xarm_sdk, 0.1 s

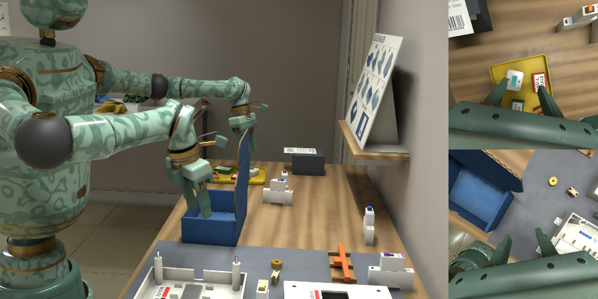R 506 -193 131, 19 18 -97, 67 -74 -1, 50. L 569 452 100, 22 -11 -97, -42 -91 1, 62. Base. Camera 679 -1213 533, -11 96 -25, 99 12 1
right.set_servo_cartesian([505.7, -193.0, 131.1, -179.7, -15.2, 42.0])
right.set_gripper_position(386)
left.set_servo_cartesian([569.4, 451.9, 99.5, 179.2, -14.1, -24.4])
left.set_gripper_position(476)
base.move(0.0, 0.0, 0.0)

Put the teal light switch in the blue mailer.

right.set_servo_cartesian([505.8, -193.0, 130.9, -179.7, -15.1, 42.0])
left.set_servo_cartesian([573.1, 473.2, 67.9, 179.7, -14.1, -23.9])
